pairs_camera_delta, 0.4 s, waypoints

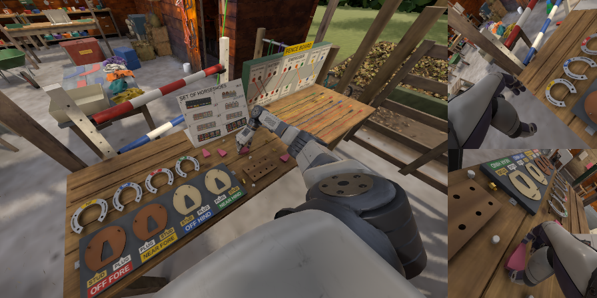R 113 6 856, 0 66 75, -79 46 -40, 37, tips 15 10 124, 15 81 125, 6 43 72, -10 40 64, -21 39 57. L -599 177 347, 0 66 75, 23 73 -64, 67, tips 15 -6 124, 24 -87 126, 6 -88 125, -10 -41 66, -22 -39 60. Base. Camera 1524, 0 -67 -75

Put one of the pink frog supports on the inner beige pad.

R: position x=-2 y=-12 z=-17 rotation rx=+0.0 ry=+1.3 rz=+1.5 grip=-15 thumb thumb_x=+1 thumb_y=+14 thumb_z=-1 index index_x=+2 index_y=-14 index_z=-2 middle middle_x=+1 middle_y=+0 middle_z=-5 ring ring_x=+0 ring_y=+0 ring_z=-4 little little_x=+1 little_y=+0 little_z=-3 | L: position x=+0 y=+0 z=+0 thumb thumb_x=+0 thumb_y=+0 thumb_z=+0 index index_x=+0 index_y=+0 index_z=+0 middle middle_x=+0 middle_y=+0 middle_z=+0 ring ring_x=+0 ring_y=+0 ring_z=+0 little little_x=+1 little_y=+0 little_z=-1 | base forward=+0 left=+0 turn_left=+0.0
